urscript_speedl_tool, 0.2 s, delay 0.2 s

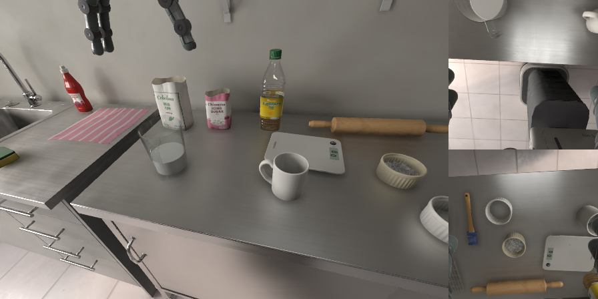R 329 46 184, 0 100 0, -97 0 26, 126, tips 0 -75 146, 12 74 147, -12 74 147. L -126 33 325, 0 100 0, 97 0 -26, 126, tips 0 75 145, 12 -74 147, -12 -74 147. Camera 399, -5 60 80, 100 8 0

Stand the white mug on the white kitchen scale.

speedl(in_tool([-0.007, 0.020, 0.016, -0.01, -0.04, -0.13]), a=5) # right
rq_move(28) # right
set_thumb([0.000, 0.060, 0.000]) # right
set_index([0.000, -0.055, 0.000]) # right
set_middle([0.000, -0.055, 0.000]) # right
speedl(in_tool([0.002, -0.019, 0.011, -0.06, 0.10, 0.13]), a=5) # left
rq_move(12) # left
set_thumb([0.000, -0.041, 0.015]) # left
set_index([0.000, 0.031, 0.010]) # left
set_middle([0.000, 0.031, 0.010]) # left
